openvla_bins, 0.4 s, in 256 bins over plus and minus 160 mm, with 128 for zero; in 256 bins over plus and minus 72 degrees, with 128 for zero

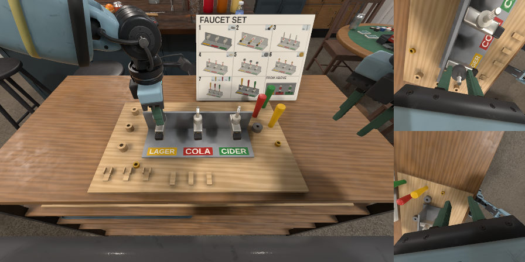R 324 -19 327, 0 63 78, 50 67 -54, 40. L -105 -43 440, 0 63 78, 18 77 -62, 33. Base. Head 0 51. Camera 436, 0 -63 -78

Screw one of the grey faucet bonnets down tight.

128 128 128 128 128 128 93 128 128 128 128 148 153 53 128 128 128 128 128
